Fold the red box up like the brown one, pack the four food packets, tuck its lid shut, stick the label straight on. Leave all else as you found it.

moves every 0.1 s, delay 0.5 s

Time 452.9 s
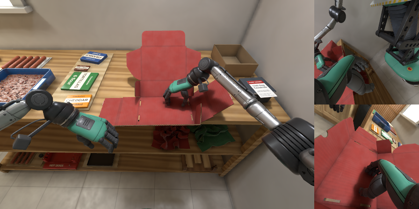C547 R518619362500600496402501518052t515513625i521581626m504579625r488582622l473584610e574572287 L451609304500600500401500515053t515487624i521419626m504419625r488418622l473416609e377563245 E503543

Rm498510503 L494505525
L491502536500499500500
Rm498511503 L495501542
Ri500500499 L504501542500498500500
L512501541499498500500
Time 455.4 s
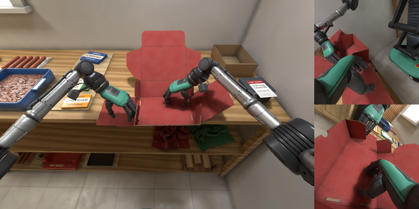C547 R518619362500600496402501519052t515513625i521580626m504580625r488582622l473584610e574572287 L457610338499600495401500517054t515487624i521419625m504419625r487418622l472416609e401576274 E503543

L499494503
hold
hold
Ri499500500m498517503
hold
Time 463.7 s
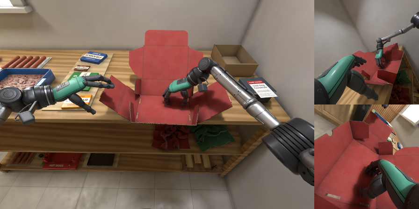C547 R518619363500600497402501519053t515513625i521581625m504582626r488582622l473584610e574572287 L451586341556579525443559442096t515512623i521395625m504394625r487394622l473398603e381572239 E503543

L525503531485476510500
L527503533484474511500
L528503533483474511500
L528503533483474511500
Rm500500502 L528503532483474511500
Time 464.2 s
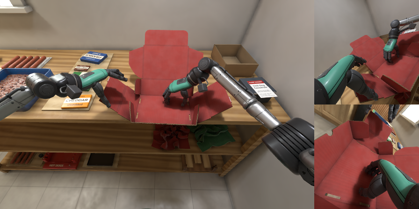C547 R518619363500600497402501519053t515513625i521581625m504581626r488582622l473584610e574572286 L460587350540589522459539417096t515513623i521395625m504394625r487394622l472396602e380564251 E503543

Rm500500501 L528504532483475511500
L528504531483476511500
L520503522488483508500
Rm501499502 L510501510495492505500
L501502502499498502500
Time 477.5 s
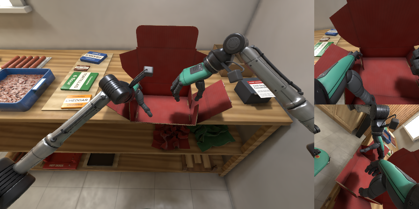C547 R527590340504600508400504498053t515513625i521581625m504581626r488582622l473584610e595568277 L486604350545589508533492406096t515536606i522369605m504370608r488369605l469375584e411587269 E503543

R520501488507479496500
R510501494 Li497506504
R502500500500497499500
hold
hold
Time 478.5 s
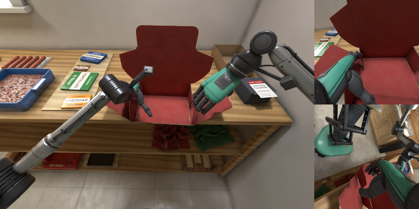C547 R543589332503595532418521446053t515513625i521581625m504581626r488582622l473584610e605565269 L486604350545589509533492406096t515536606i521369607m504370608r488369605l469375584e411587269 E503543

R499519508500501500500 L499507502495502498500i496506504
R500513512497500500500
R500507516494500501500
R499504518491500501500m500501500 L499508501i495506504
R497505519490500501500m500502500 Li494506503
R496506519489500500500
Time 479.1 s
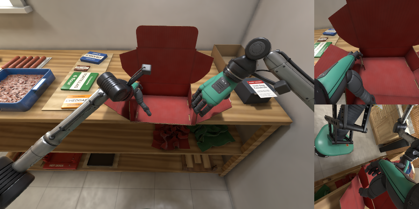C547 R542594333505595532418522448053t515513625i521581625m504581626r488582622l473584610e604567269 L485603351547588505530490405096t515536606i523370607m504370608r488369605l469375584e410587270 E503543

R496507518489500500500m500504501
R497509518490500500500 Li494506504
R498510517490500500500m500505502
R499511516490500500500i500501500m500505502
R500512515489500500500i500502500m500506502
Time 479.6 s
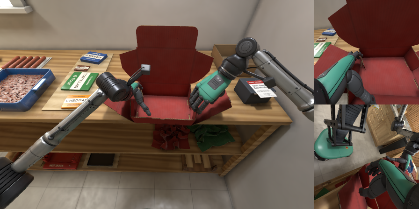C547 R541597340503598520417514446052t515513625i521581625m504578624r488582622l473584610e595566278 L485603351547588505529490405096t515536606i523370607m504370608r488369605l469375584e410587270 E503543

R501512511492500499500 L500509502497499500500
Rm500506503 L503509502502497501500
Ri500502500 L504509502506495503500i497500500
Ri500503500 L505509501508495504500i498499499m502501501
L505509502508495503500i499498498
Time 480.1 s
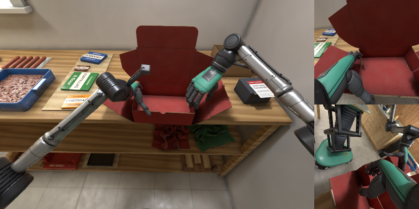C547 R540600347501600503417503444051t515513625i521579625m504579624r488582622l473584610e584563288 L485603351547588506529490405096t515536606i521370607m504370608r488369605l469375584e410587270 E503543

L505509502509495503500i499497498
Ri499503500m499504504 L504507502507496502500i500497498m503502502
Li500496498
Rm498504504 Li500497497
L500502503t501500500i500497497m502503502
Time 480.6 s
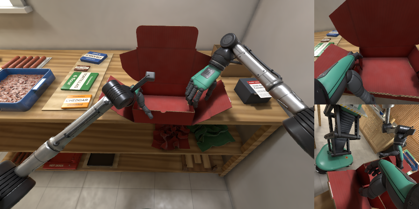C547 R540601349501600497417499444053t515513625i521580625m505581624r488582622l473584610e581561289 L486607351542589516536500407096t515536606i518375610m503369607r488369605l469375584e412589267 E503543

Li499497497m502504502
R501510502500501498500i500503500 Li499496498
L500503502
L500505501i499497498m502505503e498499501
R500510501 L500505501499500500500i499497498
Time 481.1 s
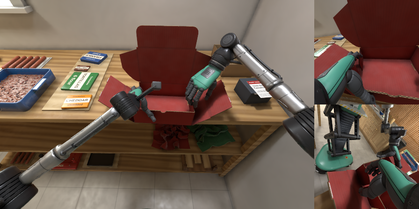C547 R540600349500600497417499444053t515513625i521580625m504581625r488582622l473584610e581561289 L487609351539589524539508408096t515537606i521372608m504368607r488369605l469375584e413591266 E503543

R501505501 L500505501
R504487500500502499500i501502501e511491498 Lm502505503
R510469496500505502500i501500501e522485495 Li498499499
R523461489500512507500i500498500m500500499e537491482 Li497500499m502506503
R536469480499519511500m501497498e547504467
R546481475498524514500m501496498e552511454 Li496500499
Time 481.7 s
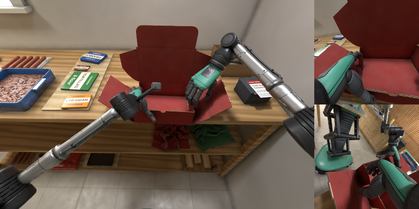C547 R540600349500600497417498444053t515513625i521582625m504580625r488582622l473584610e581561289 L487609351539589524539508408096t515537606i522369607m504368608r488369605l469375584e412590266 E503543

R550486474497526515500e551509446 Lt499499500
R551489474497526516500m500499499e547504441
R549491474497526516500e540500438 Li495500500
R545497475498525517500e533498437 Lt499499501i495501500
R537507478499523518500
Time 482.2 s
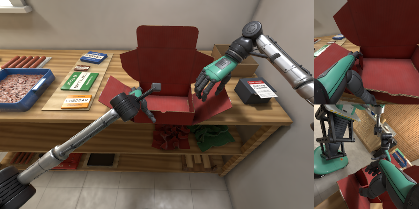C547 R548588344492600497410491457055t515513625i521581626m503583627r488582622l473584610e595559282 L487610351539589524539508408096t516537606i523369606m504369608r488369605l469375584e412590265 E503543

R522527485501519521500 Li495501500
R507543491503515523500 Lm502506502
R497555496504511523500
R491558498505508522500 Li494501501
R487559501506507521500
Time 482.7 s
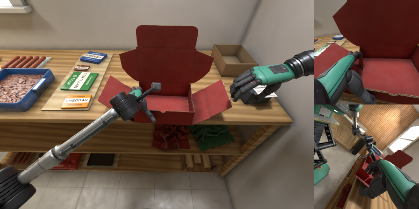C547 R573583330462592504408462504053t515513625i521581625m504581625r488582622l473584610e619560247 L487610351539589524539508408096t515537606i522370606m504369608r488369605l469375584e412590265 E503543

R485555503505507520500e468542504
R481543509504506515500 Lm503505503
R478528516503504510500 Lt500499501i495502501
R476514521 Lm504505503
R478504522
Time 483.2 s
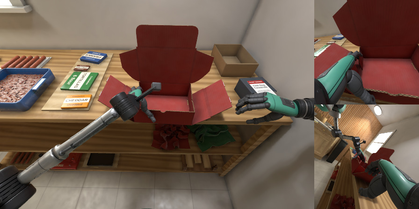C547 R575601327435573519429432519053t515513625i521581625m504581625r488582622l473584610e616571236 L487610351539589524539508408096t515536606i522370606m503370608r488369605l469375584e412590265 E503543

R486500515 Li494503501
hold
hold
R500497501
R499488510498496495500
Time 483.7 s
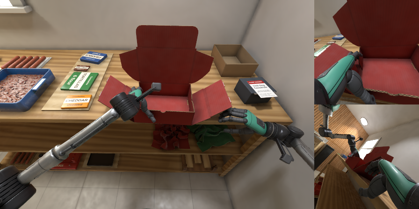C547 R563620334421554529449416519053t515513625i521581625m504581625r488582622l473584610e601587244 L487610351539589524539508408096t515536606i521369607m503370608r488369605l469375584e412590265 E503543

R497478520496492489500 Lm505505502
R494471527496489485500
R491471527496489484500
R489470528497490484500
R485473524497490485500t497502500
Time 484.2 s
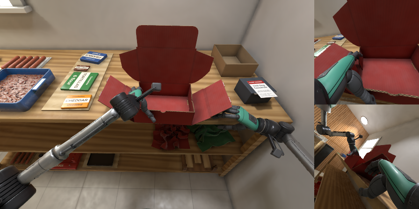C547 R561619337422555529448417519053t515513625i521581625m504581625r488582622l473584610e600587246 L487610351539589524539508408096t515536606i521370607m503370608r488369605l469375584e412590265 E503543

R479473516498492486500e498479526 Lt499500500m505504503
R474472510498495488500e501483516
R470473506499498489500e502488510
R467475504499499492500m501501500e499492509
R468480501500498497500e497496508 Li494501501
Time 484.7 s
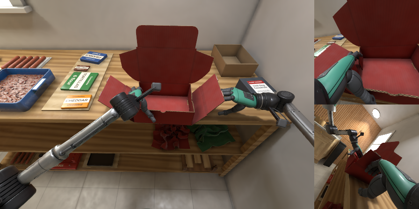C547 R557607349435575511426434513054t515512625i521581625m504581625r488582622l473584610e600576264 L487610351539589524539508408096t515536606i521371607m504370608r488369605l469375584e412590265 E503543

R470486499500496501500
R471499499m500502500 Lt501500499
R472509501m500502500 Lm505505502
R476521502500500501500
R482526501i501505501 Lt501499501i493502500
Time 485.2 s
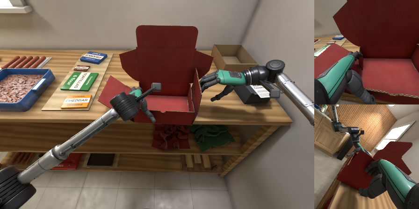C547 R544594353449586505414449509052t515513625i521581625m504579625r488582622l473584610e600570270 L487610351539589524539508408096t514536606i521371607m504370608r488369605l469375584e412590265 E503543

R490521501i501505501m499502501
Ri501505501m499501501
Ri500501500 Li493502500m506505502
Rr500498500
Rt500506499i499497499m500499500r500495500l500496500 Li493503501
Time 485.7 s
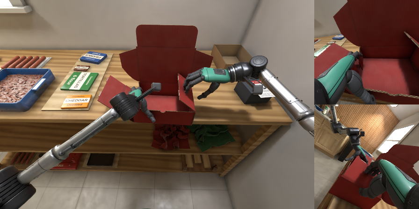C547 R532595352448585503415447506052t515513625i521578625m505581625r488582622l473584610e596572273 L487610351539589525539508408096t515537605i521370607m504369608r488369605l469375584e412590265 E503543

R499505501500500496500t500508499i499497499m500498499 Lt500498501m506506503
R497511503499500490500i500497499l500496500
R496514505499500485500t500507500i500498500m500496500r500498500l500498500 Lt500498502
R495514505498500484500t500506500
R495511505499500483500t500504500i500499500m500497500
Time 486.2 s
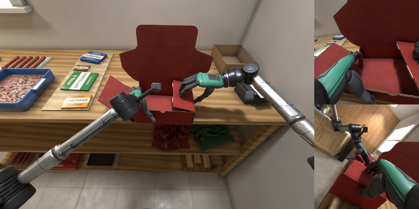C547 R529599353447585504415447505055t515512625i521582626m504582625r488581622l473583610e594574273 L487610351539589524539508408096t515537606i521370606m504369608r488369605l469375584e412590265 E503543

R496510505499500483500t500502500i500501500m500499500
R498511506499500483500t499501500i500502500
R500513506498500483500m500501501 Lm506507503
R504514506498500484500t499500500
R509516507499500487500i500501500 Lm506507504
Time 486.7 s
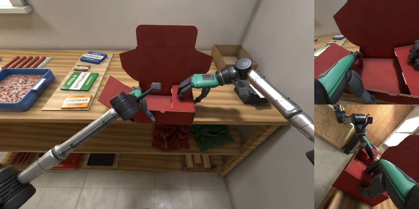C547 R529604354467594502406467506049t516515624i521579625m504580625r488576622l473579610e593571277 L487610351539589524539508408096t515536606i521370607m504369608r488369605l469375584e412590266 E503543

R512515509500498492500t500497500r500505500l500505500
R512512510500492497500r500506500 Li492502502
R511508510500487500500i500499500r500506500
R509506510500485501500r500502500
R506504507500488501500m500499499 Li492503501m506507503
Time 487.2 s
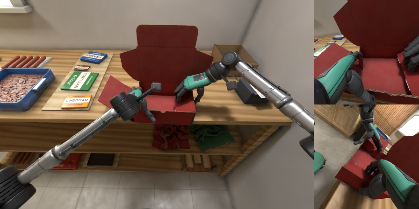C547 R530610356493600500400493506051t515516624i521581625m504581626r488577622l473579610e590566282 L487610351539589524539508408096t515536606i521370607m504369608r488369605l469375584e412590266 E503543

R503503504r500499500 Lt499499500
Ri499496500r500499500 Li492503500
Rr500499500 Lm506507503
hold
Rt500503500i500498500m500498500r500497500l500499500
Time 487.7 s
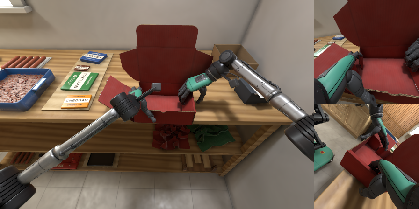C547 R535614360495600500401495488054t515513624i521583625m504581626r488583622l473583610e583564287 L487610351539589525539508408096t516536606i521370608m504369608r488369605l469375584e412590265 E503543

R501500501t500505500i500499500m500496500r500495500l500497500 Lt499498502m506508503
Ri500499500r500495500
Rt500504500i500499500m500501500r500495500l499497500 Li492502500
Rt500504500m500501500r500495500l499497500
Rt500504500r500495500
Ri500499500r500499500l500497500
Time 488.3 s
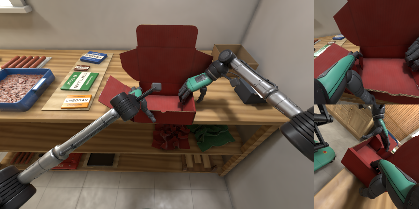C547 R535614361495600500401495485052t515515624i521583625m504580625r488580622l473582610e581563288 L487610351539589525539508408096t515537605i521371607m504369608r488369605l469375584e412590266 E503543

Rt500503500r500501500l500497500
Rt500503500l500497500
Rt500503500l500497500
Rt500503500i500499500r500499500l500497500
Rt500503500l500496500 Li491501500m507508504
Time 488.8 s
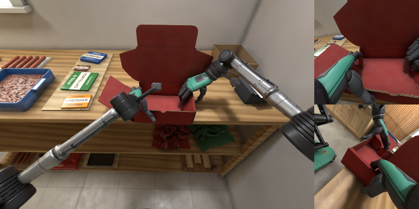C547 R535614361495600500401495485046t515521624i521583625m504581625r488575622l472577610e581563288 L487610351539589524539508408096t515536606i521371607m504369608r488369605l469375584e412590265 E503543

Rt500503500l500496500
Rt500503500l500496500
Rt500503500l500495500
Rt499503500l500495500 Lt498499501m507509504
Rt499503500l500494500
Rt500503500l500500499
Rt500503500 Lt499499500
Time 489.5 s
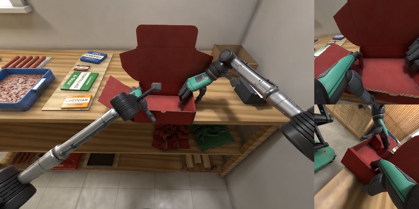C547 R535614361495600500401495485041t516526624i521583625m504581625r488576622l472571610e581563288 L487610351539589525539508408096t515536606i521370607m504369608r488369605l469375584e412590266 E503543

Rt500503500
Rt500503500
Rt500503500
Rt500503500
Rt500503500
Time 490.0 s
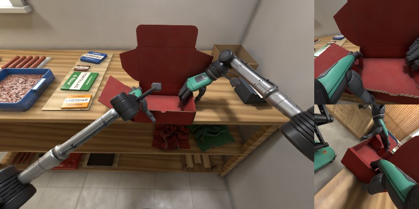C547 R535614361495600500401495485036t515531624i521583625m504581625r488576622l472568609e581563288 L487610351539589525539508408096t515536606i521370607m504369608r488369605l469375584e412590265 E503543

Rt500503500
Rt500503500
Rt500503500 Lt500498501
Rt500503500 Lm507510504
Rt500503500
Rt500503500
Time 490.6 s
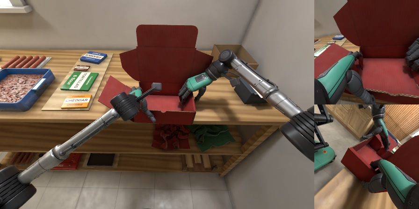C547 R535614361495600500401495485032t515535624i521583625m504581625r488576622l472569609e581563288 L487610351539589525540508408096t515537606i521370607m504369608r488369605l469375584e412590265 E503543

Rt500503500
Rt500501499i500498500r500501500l500510500
Rt501511495i500492500m500497500 Lt499497502
Rt502520490i500487499m500494499r500499499
Rt503525487i499484498m500492498r500498499
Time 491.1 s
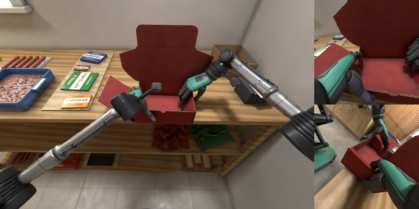C547 R535614361495600500401495485027t515540624i521583625m504581625r488576622l472569609e581563288 L487610351539589525539508408096t515537605i521370607m504369608r488369605l469375584e412590265 E503543

Rt502519491i499489498m500495499 Lt500497503
Rt503517492i499492499 Li491501500
Rt504517491i500493499m500498500 Lm507510505
hold
R497498500t504520490i500490498m500496499r500497500l500497500
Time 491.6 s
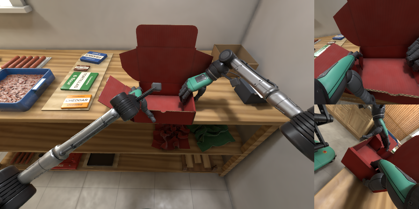C547 R536614361495600500401495486016t515546622i521577625m504577625r488576622l472578609e581563288 L487610351539589525539508408096t515537605i521370607m504369608r488369605l469375584e412590265 E503543

Lt502498501
Rm500497500r500497500 Lt503498501
Rt503520490i499488497m500496500r500497500l500497500
Ri499487497r500497500 Lt503498502
Rt503521490m500496499r500497500l500497500 Li491501499
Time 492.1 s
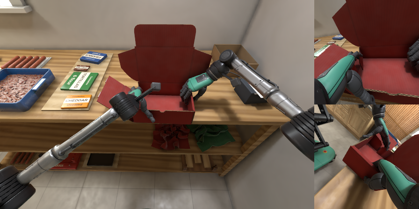C547 R536615361495600500401495486005t515551620i521572624m504571623r488574621l472578609e581563288 L487610351539589524539508408096t513536607i521370607m504369608r488369605l469375584e411590265 E503543

R498497500i500487497r500497500l500497500
R499496500
R500496500t504522489i500486497m500495499l500498500 Lm508510504
R501496499t504521489m500495498r500501500
R502496499i500485496m500494498r500499500
R502497500t503517492i500486497 Lt502499501
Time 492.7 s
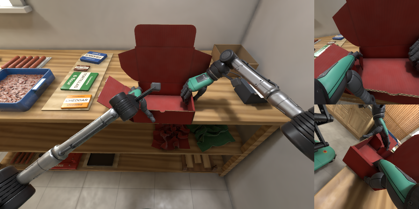C547 R537614361495600500401495486004t515552622i520572625m504570624r488568621l472572609e581563288 L487610351539589525539508408096t515536606i521370607m504370608r488369605l469375584e411590265 E503543

R502497500t503519491i500485496r500497499
R503497500t503520490i499484496m500493498r500499500
Rt503521489i499482495m500491497r500496499l500498500
Lt500499500
Lt499499500i490501499
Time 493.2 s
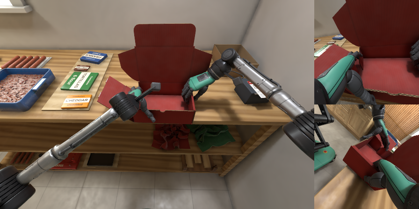C547 R537613361495600500401495486004t515553622i521573625m504571624r488568621l472571609e582563288 L487610351539589524539508408096t516536607i521370607m504370608r488369605l469375584e412590265 E503543

hold
R499501501 Lt499498501
R497503501 Lm507510504
Rt503518491i500484496 Lt498498502
R497501500t502514494i500487497m501493498r500498500
Rt503517492i500485496m501493497 Lt498497502i490500499
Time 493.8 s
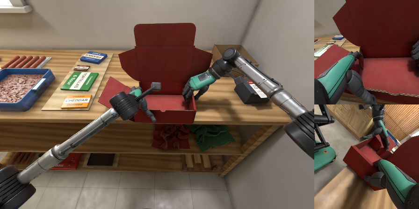C547 R538612361495600500401495485003t515553622i520573625m504570624r487568621l473569609e583562288 L487610351539589524539508408096t517537605i521371607m504370608r488369605l469375584e412590266 E503543

Rt503522490i500484496m501492497r500497499l500499500 Lm507510503
Rt503524488r500499500
Ri500484496 L500501500
L500497500m507510504
L500493500
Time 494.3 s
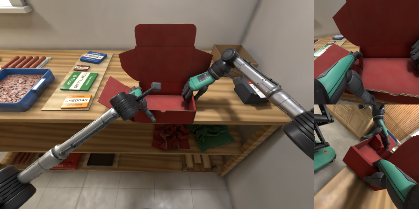C547 R537613361495600500401495486004t515552623i521572625m504569624r487567621l473569609e582563288 L487610351539589524539508408096t515536606i521371607m504370608r488369605l469375584e412590266 E503543

Rt502519491i499485496l500501500 L501489500
Rt501513494i499488497m500494497 L501486500
L501483500i491499498
L499482500498501502500
Rm500494498r500500499 L498481500496503506500t501499501m509508504
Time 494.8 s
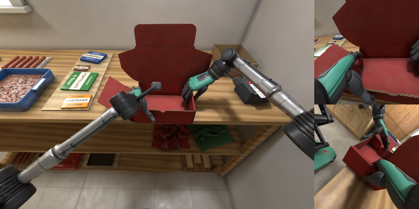C547 R537613361495600500401495486003t516553623i521572625m504570624r487567622l473568609e582563288 L487609350539589524539507408096t514537606i521371607m504370608r488369605l469375584e412590265 E503543

L497481500494506510500i492496496m509507503
Rr500499500l500499500 L495483500492509512500t501501500i492495495
L493485499492512513500t500502499m510506502
L491486498493514512500i492494494
L490488497494516511500t500501499i492494494m510505502
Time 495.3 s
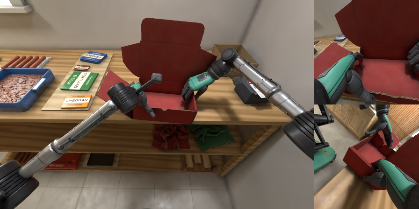C547 R537613361495600500401495485004t515551623i521572625m504569624r487567622l473569609e582563288 L487602350537590522539506408096t514535607i520373609m503372609r488369605l469375584e413589268 E503543

L490489497494516511500i492494494
L492491497495513509500m509505502
L496494498i493495495m509505502
L499498499i493495495
Lm509504502
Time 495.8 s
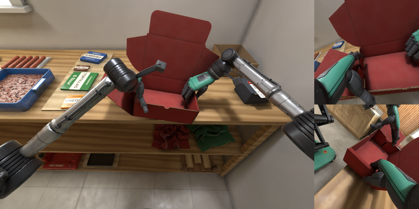C547 R537613361495600500401495485005t515551624i521571625m504569624r487566622l473568609e582563288 L482594349518598503517500402096t515536606i520372608m504371609r488369605l469375584e413581278 E503543

hold
hold
Li494495496
L501499499
Lm508505502
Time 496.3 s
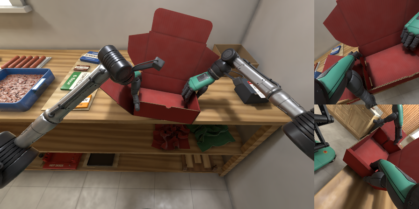C547 R537613361495600499401495485005t515550624i521571625m504569624r487566622l473568609e582563288 L480592348510599497506496400096t515536606i520370606m504370608r488369605l469375584e412578280 E503543

Li494497497m508505502
L500499499
hold
hold
Li501501501m499500500
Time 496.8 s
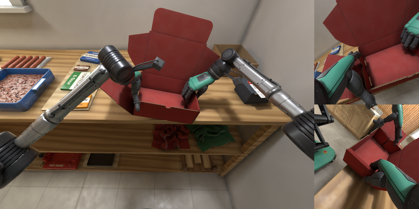C547 R537613361495600500401495485005t515550624i521571625m504569624r487566622l473568609e582563288 L480592348510599497507496400096t515536606i521369606m505370608r488369605l469375584e412578280 E503543

Lt500498502i501504504m499501501
Lt503492508i500507507m499505505r500503503l500501501
Lt500483514i500518514m500515512r500509508l501505506
Lt499481513i500520513m501518513r500519514l502513513
Lt499484509i500514509m500514510r500515511l502516515
Lt500490504i500510504m500511506l501512510
Li500505502m500507503r500508504
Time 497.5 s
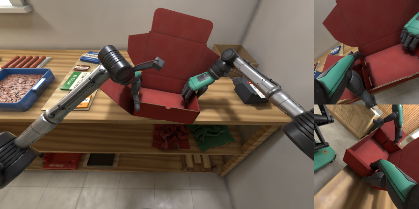C547 R537613361495600500401495485005t515550624i521571625m504569624r487566622l473568609e582563288 L480592348511599497507496400096t515535607i522371609m503370609r488369605l469375584e412578280 E503543

Lt500498501m500505502l501505503
Ll500502501
Lr500502501
hold
L502500499500502500500t500497501i500508501m500504500r500505500l500504502
